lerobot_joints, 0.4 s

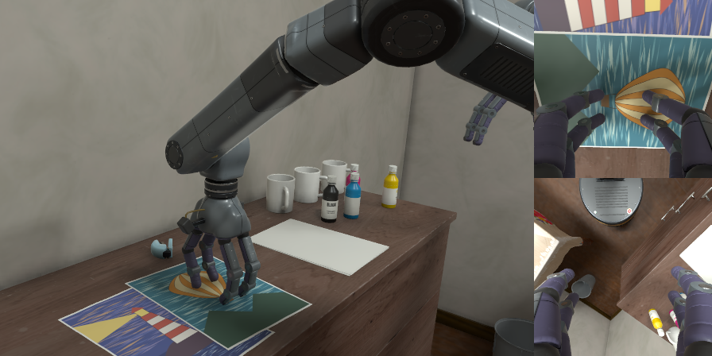R joints 103 19 -82 104 105 -98 -3, 526 94 275, 0 0 -100, 0 100 0, 151, tips 22 -87 176, 22 87 176, -22 87 176, -22 -87 176. L joints 29 118 -75 85 -56 54 1, 309 756 18, 0 0 -100, 75 66 0, 59, tips 22 39 176, 22 -39 175, -22 -39 175, -22 40 176. Torso joints 619. Camera -553 767 466, 96 -10 -26, -9 -99 5
{"right_j1.pos": 102.9, "right_j2.pos": 18.9, "right_j3.pos": -82.4, "right_j4.pos": 103.8, "right_j5.pos": 104.7, "right_j6.pos": -98.3, "right_j7.pos": -3.1, "right_grip.pos": 100, "right_thumb_x.pos": 22.1, "right_thumb_y.pos": -87.4, "right_thumb_z.pos": 176.0, "right_index_x.pos": 22.1, "right_index_y.pos": 87.2, "right_index_z.pos": 176.1, "right_middle_x.pos": -22.1, "right_middle_y.pos": 87.2, "right_middle_z.pos": 176.1, "right_ring_x.pos": -22.1, "right_ring_y.pos": -87.2, "right_ring_z.pos": 176.1, "left_j1.pos": 29.2, "left_j2.pos": 117.8, "left_j3.pos": -74.8, "left_j4.pos": 85.1, "left_j5.pos": -55.6, "left_j6.pos": 54.5, "left_j7.pos": 1.2, "left_grip.pos": 39, "left_thumb_x.pos": 22.1, "left_thumb_y.pos": 39.3, "left_thumb_z.pos": 175.6, "left_index_x.pos": 22.1, "left_index_y.pos": -39.4, "left_index_z.pos": 175.3, "left_middle_x.pos": -22.1, "left_middle_y.pos": -39.4, "left_middle_z.pos": 175.4, "left_ring_x.pos": -22.1, "left_ring_y.pos": 39.7, "left_ring_z.pos": 175.5, "t1.pos": 619.2}

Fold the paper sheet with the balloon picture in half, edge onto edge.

{"right_j1.pos": 102.9, "right_j2.pos": 18.7, "right_j3.pos": -82.4, "right_j4.pos": 103.5, "right_j5.pos": 104.8, "right_j6.pos": -98.4, "right_j7.pos": -3.1, "right_grip.pos": 100, "right_thumb_x.pos": 22.1, "right_thumb_y.pos": -87.4, "right_thumb_z.pos": 176.0, "right_index_x.pos": 22.1, "right_index_y.pos": 87.2, "right_index_z.pos": 176.1, "right_middle_x.pos": -22.1, "right_middle_y.pos": 87.2, "right_middle_z.pos": 176.1, "right_ring_x.pos": -22.1, "right_ring_y.pos": -87.2, "right_ring_z.pos": 176.1, "left_j1.pos": 28.9, "left_j2.pos": 117.1, "left_j3.pos": -74.5, "left_j4.pos": 84.3, "left_j5.pos": -55.7, "left_j6.pos": 54.4, "left_j7.pos": 1.2, "left_grip.pos": 30, "left_thumb_x.pos": 22.1, "left_thumb_y.pos": 29.9, "left_thumb_z.pos": 176.3, "left_index_x.pos": 22.1, "left_index_y.pos": -33.1, "left_index_z.pos": 176.0, "left_middle_x.pos": -22.1, "left_middle_y.pos": -32.7, "left_middle_z.pos": 176.1, "left_ring_x.pos": -22.1, "left_ring_y.pos": 32.5, "left_ring_z.pos": 176.2, "t1.pos": 618.7}
